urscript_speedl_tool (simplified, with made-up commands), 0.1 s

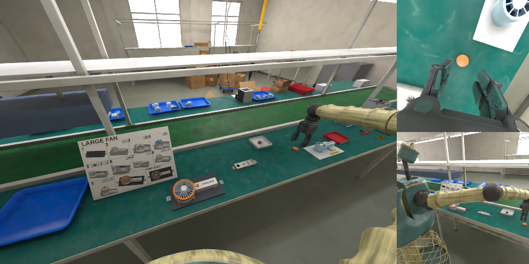R 676 577 689, 0 100 0, 31 0 -95, 56. Head -10 36. Camera 659, 0 58 81, 100 1 0

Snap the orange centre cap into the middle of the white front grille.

speedl(in_tool([0.033, -0.002, 0.100, 0.01, -0.03, 0.00]), a=5)
rq_move(127)
set_head([0.00, 0.00])
